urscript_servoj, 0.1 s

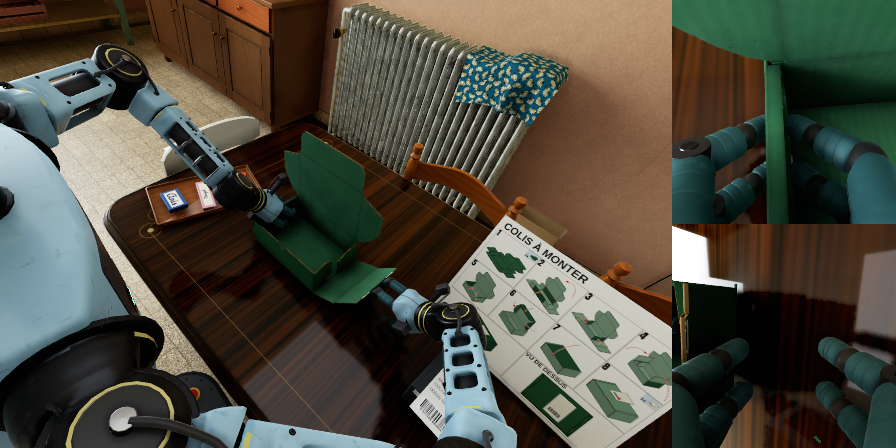R joints 75 53 -102 78 -42 45 -99, 536 -186 56, 14 70 -70, 13 -71 -69, 48, tips 18 -32 132, 19 32 131, -19 32 131, -19 -32 131. L joints 87 42 -125 109 -159 55 11, 541 178 33, 68 1 -74, -3 -100 -3, 3, tips 19 7 129, 19 -12 129, -19 -9 128, -19 11 127. Torso joints 672. Base. Camera 125 -350 715, 53 44 -72, 73 -67 13
servoj([1.3079, 0.9328, -1.7888, 1.3695, -0.7367, 0.7907, -1.7316]) # right
rq_move(146) # right
set_thumb([0.018, -0.032, 0.132]) # right
set_index([0.019, 0.032, 0.131]) # right
set_middle([-0.019, 0.032, 0.131]) # right
set_ring([-0.019, -0.032, 0.131]) # right
servoj([1.5189, 0.7409, -2.1831, 1.8980, -2.7688, 0.9530, 0.1930]) # left
rq_move(248) # left
set_thumb([0.019, 0.007, 0.129]) # left
set_index([0.019, -0.012, 0.129]) # left
set_middle([-0.019, -0.009, 0.128]) # left
set_ring([-0.019, 0.011, 0.127]) # left
set_torso([0.672])
set_base([0.000, 0.000, 0.0000])

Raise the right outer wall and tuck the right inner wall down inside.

servoj([1.4037, 0.9395, -1.8482, 1.4917, -0.8417, 0.7265, -1.5624]) # right
rq_move(145) # right
set_index([0.019, 0.033, 0.131]) # right
set_middle([-0.019, 0.033, 0.131]) # right
servoj([1.5121, 0.7242, -2.1891, 1.8855, -2.7708, 0.9608, 0.1802]) # left
rq_move(254) # left
set_thumb([0.018, -0.013, 0.116]) # left
set_index([0.019, 0.018, 0.110]) # left
set_middle([-0.019, 0.018, 0.109]) # left
set_ring([-0.019, -0.011, 0.115]) # left
set_base([0.000, 0.000, -0.0004])
